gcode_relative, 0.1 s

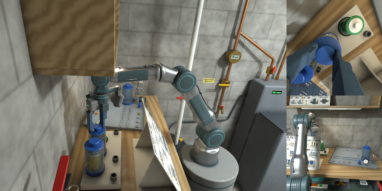R 512 373 189, 1 -1 -100, -45 -89 0, 42. Base. Camera 51 1014 720, 34 -84 -42, -91 -40 7

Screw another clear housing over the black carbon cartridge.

G91 G1 X-3.1 Y3.4 Z0.4 A0.0 B0.1 C-12.3 S31.7
